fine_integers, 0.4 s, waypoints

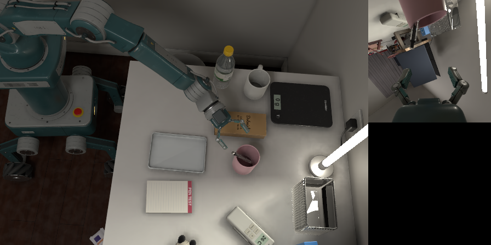R 731 -390 180, 57 -80 -19, 81 51 29, 70. Base. Camera 526 -779 1239, 4 39 -92, 100 -4 3
73127,-39044,18040,10469,14448,-4688,6995,0,0,0

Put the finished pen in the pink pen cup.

71081,-36157,23687,11242,15492,-4375,6994,-6,-1,0
